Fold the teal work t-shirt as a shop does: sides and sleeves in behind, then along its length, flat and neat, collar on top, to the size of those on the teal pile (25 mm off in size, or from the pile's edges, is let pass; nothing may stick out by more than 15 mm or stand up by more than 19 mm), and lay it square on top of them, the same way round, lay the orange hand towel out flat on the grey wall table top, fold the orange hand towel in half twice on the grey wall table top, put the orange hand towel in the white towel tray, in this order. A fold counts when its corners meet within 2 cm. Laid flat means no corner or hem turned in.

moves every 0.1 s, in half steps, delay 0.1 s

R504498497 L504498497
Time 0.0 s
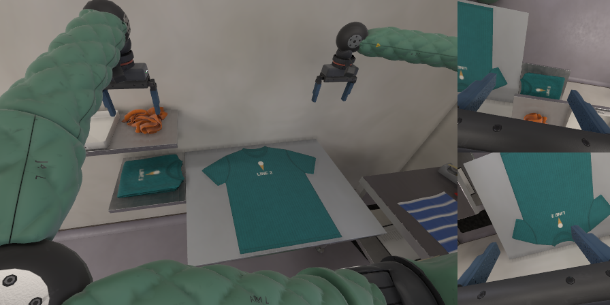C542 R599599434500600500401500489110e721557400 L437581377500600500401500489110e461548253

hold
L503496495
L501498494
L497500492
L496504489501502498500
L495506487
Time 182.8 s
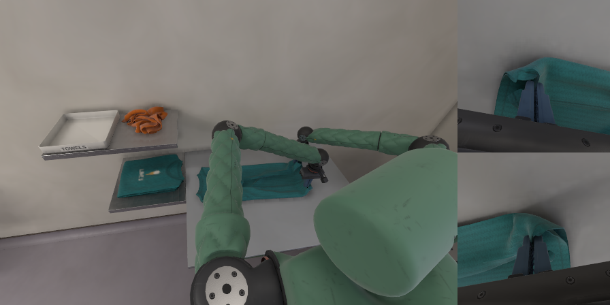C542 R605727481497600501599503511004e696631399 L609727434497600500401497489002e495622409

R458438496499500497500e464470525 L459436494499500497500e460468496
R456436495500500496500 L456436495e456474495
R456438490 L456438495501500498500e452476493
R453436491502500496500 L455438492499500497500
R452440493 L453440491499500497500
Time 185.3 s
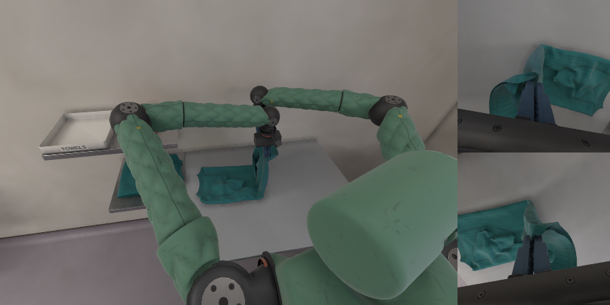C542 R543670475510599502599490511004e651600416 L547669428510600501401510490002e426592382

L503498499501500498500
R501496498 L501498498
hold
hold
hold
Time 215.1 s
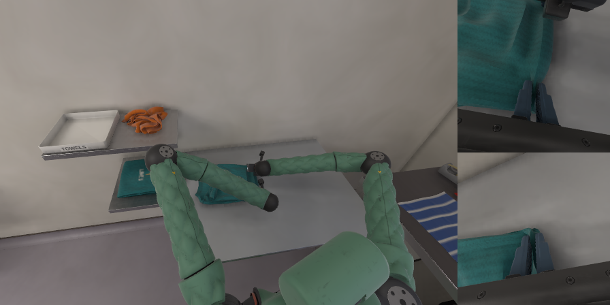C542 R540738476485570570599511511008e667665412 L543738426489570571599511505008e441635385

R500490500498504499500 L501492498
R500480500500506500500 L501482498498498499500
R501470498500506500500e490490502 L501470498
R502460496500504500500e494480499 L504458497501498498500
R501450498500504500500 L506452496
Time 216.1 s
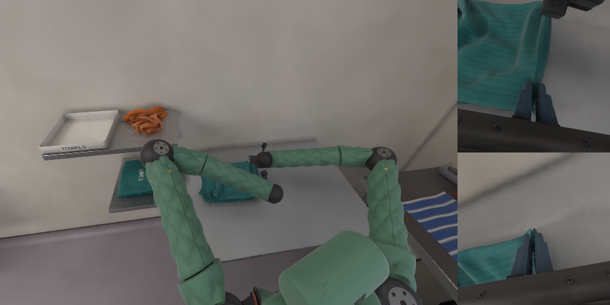C542 R542722477488571570599511506007e668656410 L545722426488570570599511507007e440625380

R503480499501498498500 L504480500
L501490498
hold
R499498497
hold
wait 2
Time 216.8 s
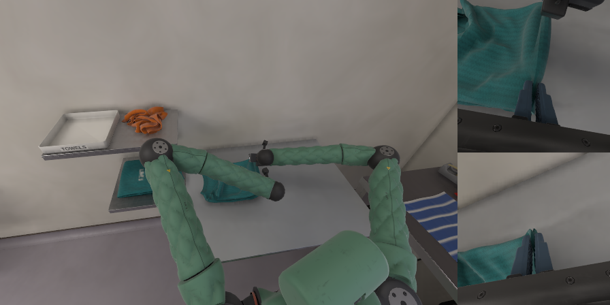C542 R542719477488570570599510507007e669654409 L546720426488570570599511507007e440624379

hold
R498498499 L499498497
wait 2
R499496497
hold
L501494498
R503486499 L504484497
R509472500 L509472500
R515454501 L515456501
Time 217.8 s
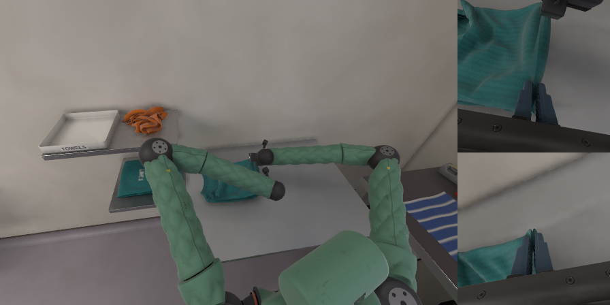C542 R543717477488570570599510507007e670653409 L546717426488570570599511507007e441623378

R520442500e515480487 L522442501500498500500e515474492
R525426503e519472483 L528426502e519464487
R531412504500498500500e525470479 L534412503
R535406505e528472478 L538408505
R537408506e525472479 L538408505
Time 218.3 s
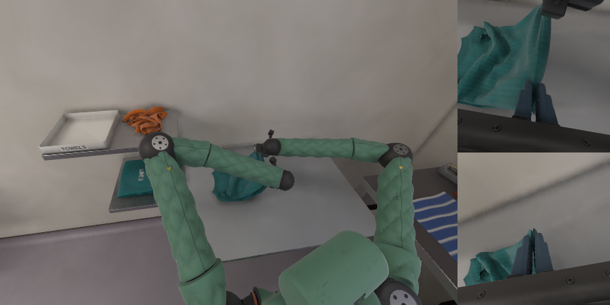C542 R550698479487570570599510508007e677644403 L554698427487570570599511508007e445612374

R534410507e523474480 L539410505501498498500
R536412508501498498500e521474479 L539412505
R539414507e521476479 L541414506501498498500
R541412506502500496500 L543412507502498496500
R543412507500500496500 L546412506
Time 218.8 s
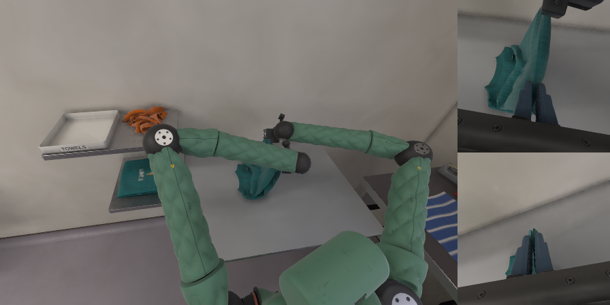C542 R561676481487570570599509509007e685636395 L565676429487570570599509509007e453602370

R540414508500498496500 L544416505502500496500
R542414509500498496500e514478480 L544414510503500495500
R542412509502500496500e512476479 L544412510501498494500e535480497
R539410507503500495500e506476483 L541410506501498494500e535480497
R532414506502498492500e499478488 L538412505502498492500e528484498
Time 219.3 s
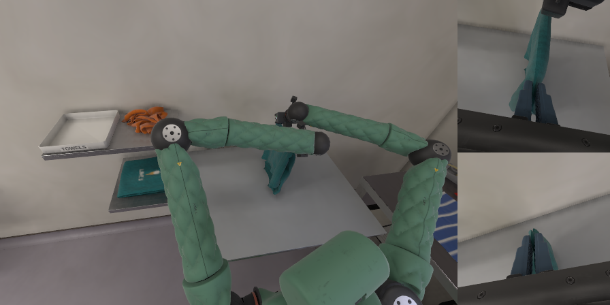C542 R572654484489571570599505510007e690629389 L577654432489571570599505510007e461595367

R524426505502498492500 L527428504502500492500
R514446504502500492500 L514446504501500494500
R499472502501500494500 L499470502503500495500
R487490498501500494500 L487492498503500495500
R476510495501500494500 L478510496501500494500
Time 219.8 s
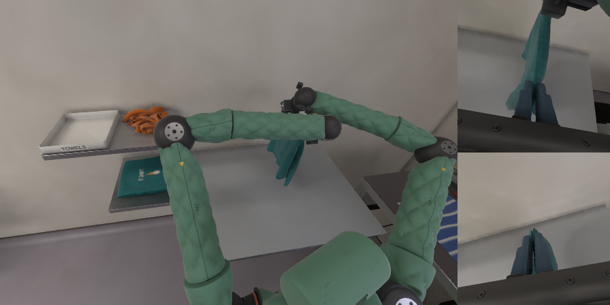C542 R575642485493571570599499511006e688624387 L581643433493570571599499511007e462593365

R463520494503500495500 L467520495501500494500
R443530493502500492500 L446530492502498490500e444530502
R426536494502498487500 L426538492502498487500e422538496
R418542492502498486500 L418544490502500487500e416546496
R418548490503498488500 L420548491501500489500e418550495
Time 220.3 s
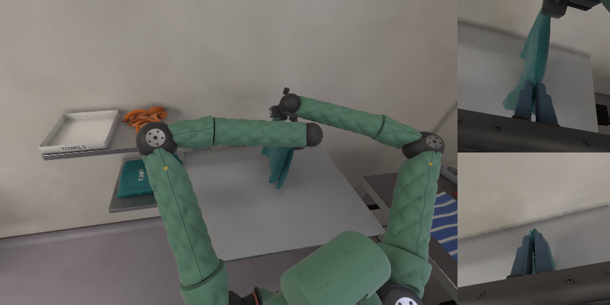C542 R560651484499571571599490512006e675622393 L566652432499570571599490511007e444600363

R425552491502500490500 L428552493501498489500
R428554493501500489500e421506536 L431554492501498489500
R426554492501498489500e419508535 L429556491502498490500
R426554492502498490500e422512534 L429554491502500492500
R425558491502498492500e419518535 L429558491500500491500
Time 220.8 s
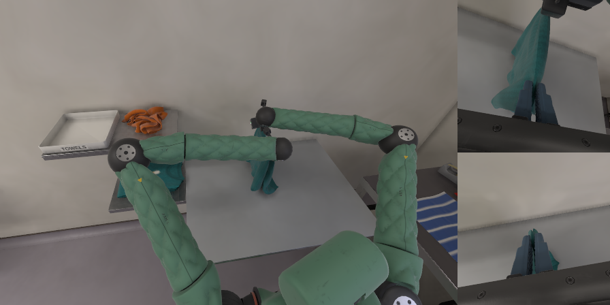C542 R541666482505570572597480513006e657622401 L547667431504569572597481512007e424612359

R426558492502498492500 L429558491500498491500
R431560492502500492500 L431560492502498492500
R433558493502500492500 L435558493502498492500
R433560493502498492490 L436560494502500492500e434566471
R435562493502498492500 L435564493502500492500
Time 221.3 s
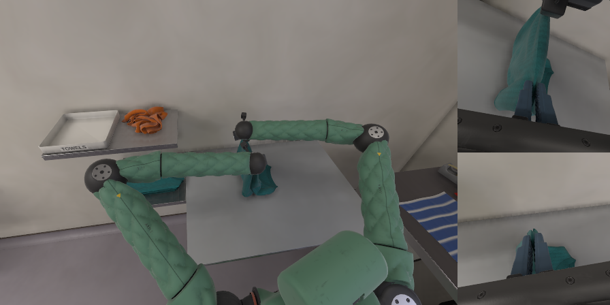C542 R521683481509568572595473513006e637626408 L528683430509568573595473513007e405628352

R436562494503498493500e415532522 L435564492501498494500
R436562494503498493500 L437562492501498494500
R435562492501498494500 L437562492502500492500
R435562493501500494500 L436562494502500492500
R432562494502500492500 L435562493501498494500
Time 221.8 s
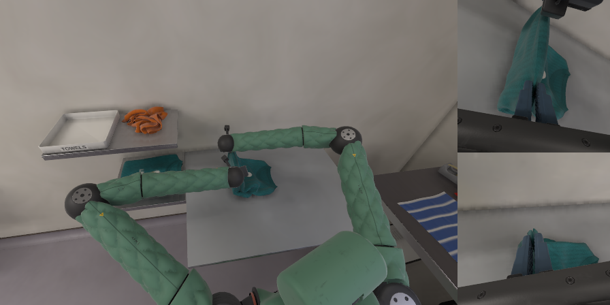C542 R503700480513567573593466514006e616633412 L511700429514566574593466513007e389646340

R433558493502498492500 L436560494501498494500e451562448
R432558490502498492500 L434558491502498492500e453564440
R434552491503498495500 L434552491502500492500e456562435
R438546491503498495500 L438544491501500494500e461554437
R446534492503498495500 L448534493500498496500e469542448
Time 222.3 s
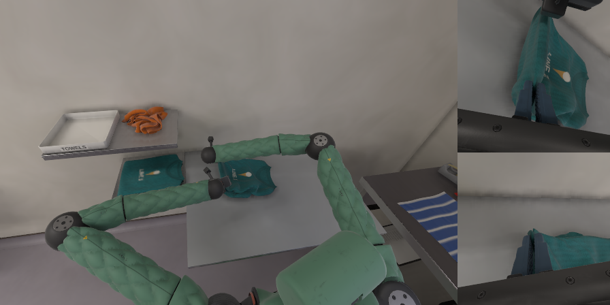C542 R485715478517565574591460514006e595642413 L493715427517565574591460514007e377661324

R459522494 L463524494502498496500e480532462
R473514496501500498500 L476516495
R488504497 L486504496501500498500
L497498496
R503496499
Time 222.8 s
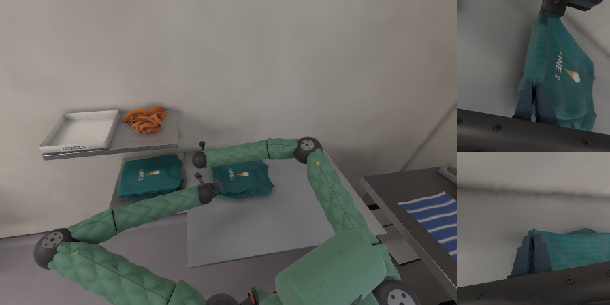C542 R478719478518564575590458514006e588646412 L486720426518564575589458514007e373665317

hold
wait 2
L503496499
R504496500 L504494500
hold
hold
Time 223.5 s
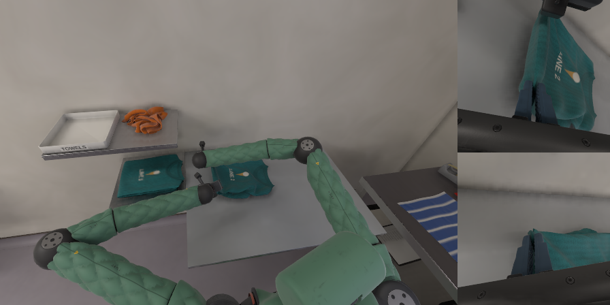C542 R478720478518564575590458514006e588646412 L487719427518564575589458515007e373665317

hold
hold
R499502497 L499502497
R497508496 L495508496
R493514497 L491514496
R488520497500502500500 L486520496500502500500
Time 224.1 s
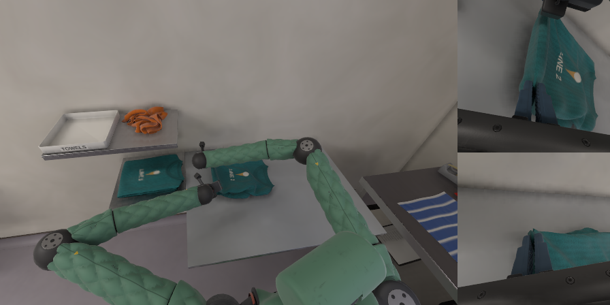C542 R477722478518564575590458514006e586647412 L485721426518564575589458515007e373666316

R484526497 L482528496
R482530496 L480532495500502500500
R484532497500502500500 L478534494
R484534497 L478534494500502500500
R486530498500502500500 L483530494500504500500
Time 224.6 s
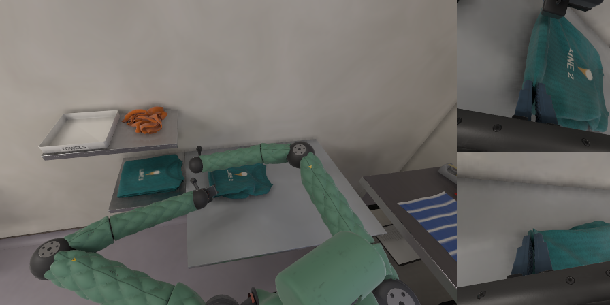C542 R473731477520565574590458513006e580654412 L480731426519564574590458513007e370672310

R488522497e465526495 L486522496
R493518497e469526496 L489518495
R495510497502502501500 L493512497
R498506499
R501500498500500500500 L501500498
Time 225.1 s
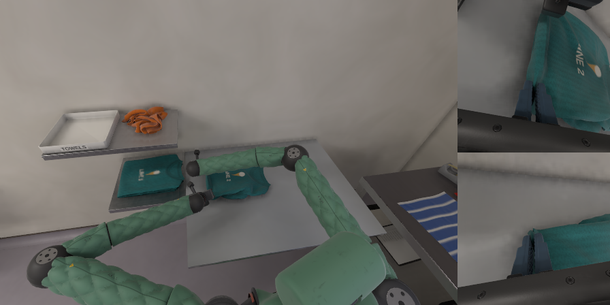C542 R470735477521564574590458511006e576657411 L477735425520564574590458512007e369674308

R503498499
hold
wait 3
R501498498500500500510 L499498497499500502507
R496500498500500500519 L496498498499500502517
R495500497 L495498497
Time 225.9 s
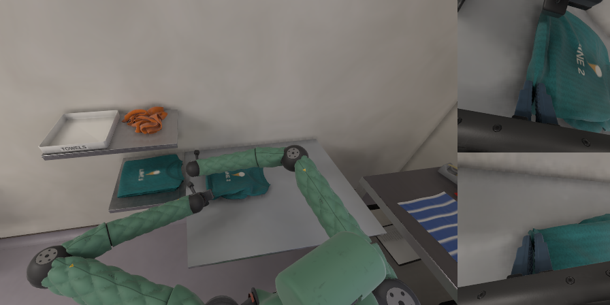C542 R470736477521564574590458512020e575657411 L476736425520564574590458512007e369675307

R495496497 L495498497
R495494497500500500497 L495496497
R495494497 L493494497
R488492497502500501509 L488492497
R480488495 L482490496
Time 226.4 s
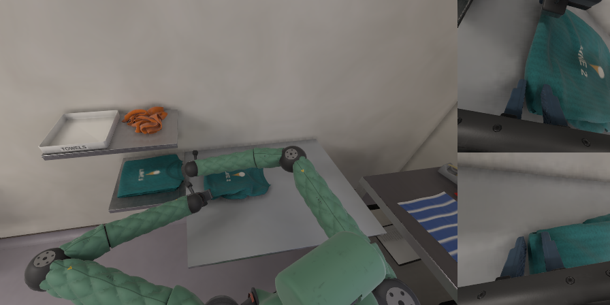C542 R468736477521564574590457512022e573657411 L474735425520564574590458512024e368675304

R476482489 L477484492
R480478486 L480478486e492496470
R491482491 L490484489
L500490496
hold
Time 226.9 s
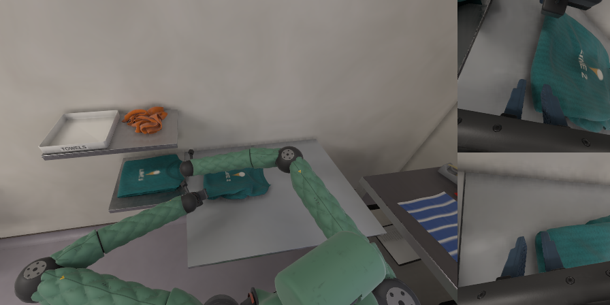C542 R463732475521564574590458511024e570656409 L469732423520564574590458512024e367675299

hold
hold
R502486496498500504500 L502488496499502502500
R504474497497502507500 L503478495496504505500
R512460499496502514500 L506466492494504508500
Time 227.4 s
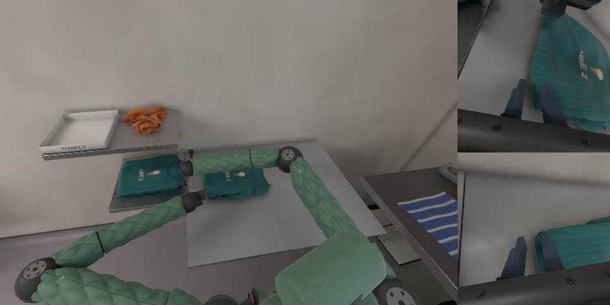C542 R463731475520565574591459512024e571655409 L469731423520565573590459511024e367674299

R520456500495502515503 L511460490493504510503
R534452503492504521500 L518456484487506514500
R543454507490504522506 L525456479483506516505
R552462520486504520500 L542462476478506518500
R554474530483504516500 L556470476475506519503e530438576
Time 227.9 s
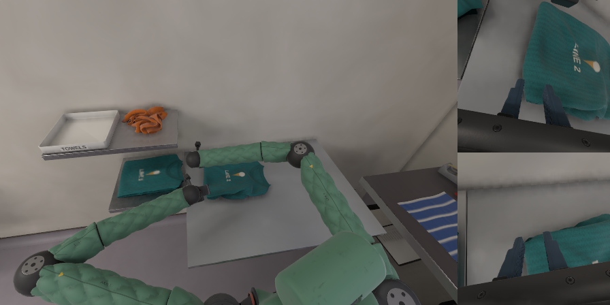C542 R470720476511572568596475511030e588651414 L473722419515575565595471511029e370666306

R557484538482504514500 L564478477476504518500e536434583
R558488541483502512505 L568482479480504515500e540440583
R559488543486502511500 L570486478481504513500e546442586
R560492542487502509500 L571488481481502513505
R563494539485502508500 L573492481480502510500
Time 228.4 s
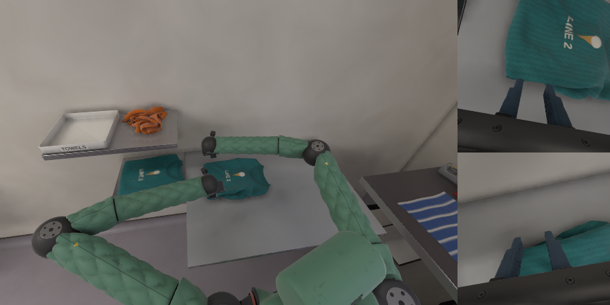C542 R485717487504582557599488511035e605654418 L490717414506587548598487511037e381648327

R567498536485502508505 L572498483481502508500
R567498536486500507500 L574500484481502507500
R566500533487500505503 L573500486482502505505e563464578
R570502531487500505500 L575502487482502505500
R569502528487500505500 L572502488482500505500
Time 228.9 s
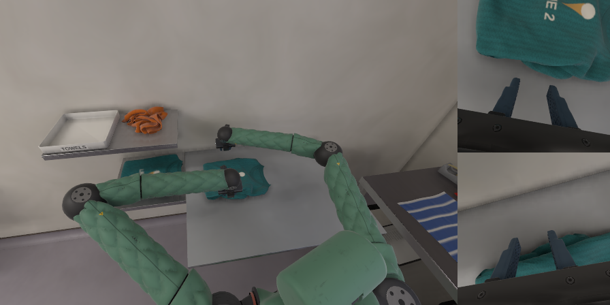C542 R502718497499589546599495511043e619658420 L509718410500594533599496511042e397637347

R561502526488500506500 L565504489485500504500
R550504521491502505500e519516502 L553504490488500503503
R536504513495502502500e510516502 L538504494491500500500e538496538
R525500507496500500503e504518502 L529502496494500499500
R514498502
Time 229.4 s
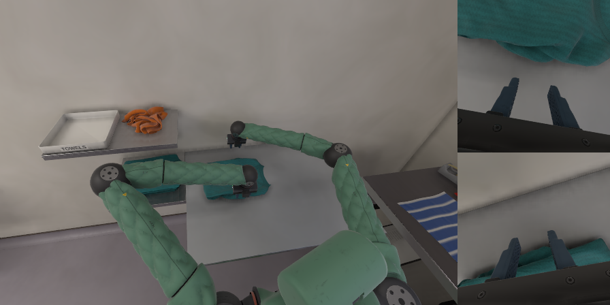C542 R515719503496592538599500511043e628661420 L523719408498598522599500511045e409633359

L508498497499500502500
hold
hold
hold
hold
R512498494497500501500 L509498504498500499500
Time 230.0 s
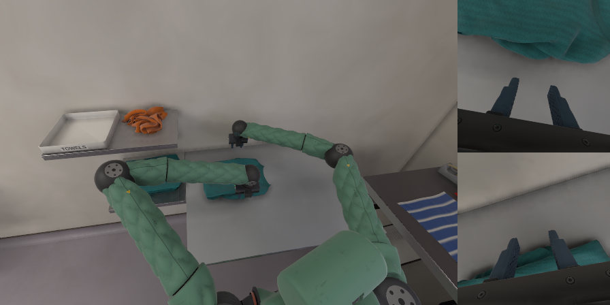C542 R516720504496593537599500511046e628661420 L524720408497598521599500511045e410632360

R521498492494500499500 L519498511
R534498489489500499500 L530498521496500500500
R540498486487500500500 L538498527494500499500
R551500482485500499500 L547500536491500500500
R559500479481500498497 L554500541489500499497e554512554
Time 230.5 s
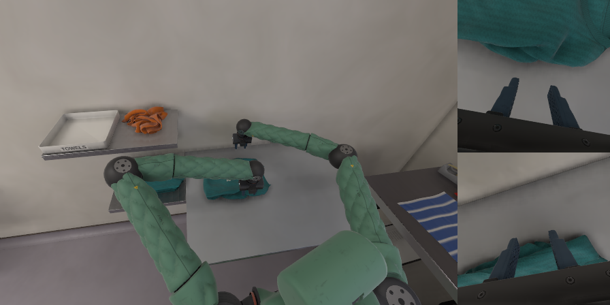C542 R525720501497596528599500511046e635662419 L532720414498599516599500511045e417633368

R564498477479500497500 L558500545487502498500e560512555
R564498477479500497500 L558498545490500498500e559516552
R562498476478500499500 L557500543490500498500e559520552
R562498476478500499500 L555500542490500498500
R556498480481500498500 L551500537492500498500
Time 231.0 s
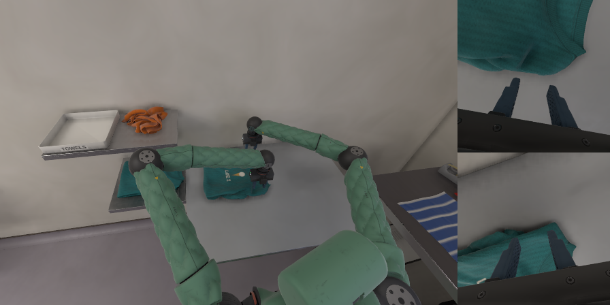C542 R541721495498600510599501511043e646663418 L547720426499600505599500511042e432635380

R545498484484500497500 L543500531494500499500
R531496486488500497500 L531498523494500499500
R523496489492500498500 L520498514
L511498505
Le508504506
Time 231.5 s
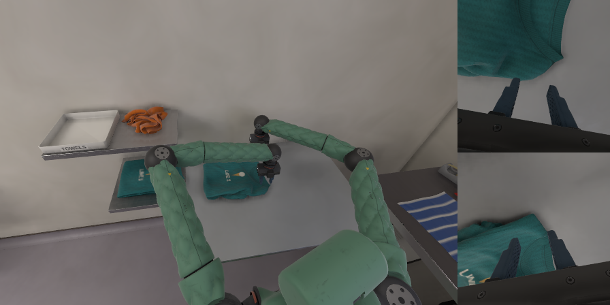C542 R549721493500600500599500511043e651664417 L554721432499600500599500511042e440637385

L498496499
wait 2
R501498498
L499498497
R499498497 L496498498
hold
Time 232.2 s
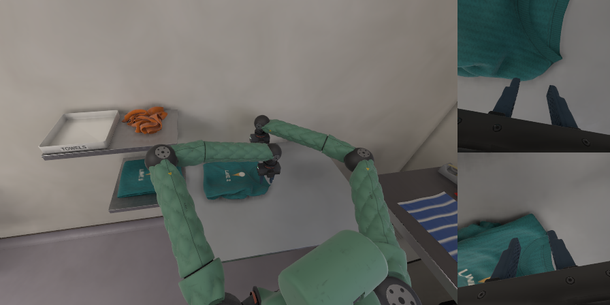C542 R549721493500600500599500511043e651664417 L554721432500600500599500511042e440636385

hold
L501498498
hold
R499500497 L501500498
R499506497 L501506498
R497516496499500502500 L500516496499500502500
R495524496498500504500 L500524496498500504500
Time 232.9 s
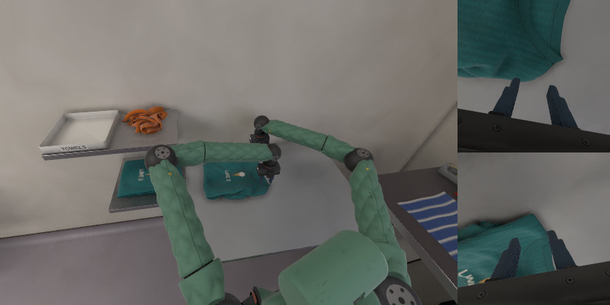C542 R549722493500600500599500511043e651665417 L554722432500600500599500511042e440637386

R495532496500500504500 L502532496500500504500
R495538496500500504500 L504538497500500504500e520520518
R495542496500500504500 L502544496500500504500
R497546496500500504500 L499546497500500504500
R499544497 L499544497
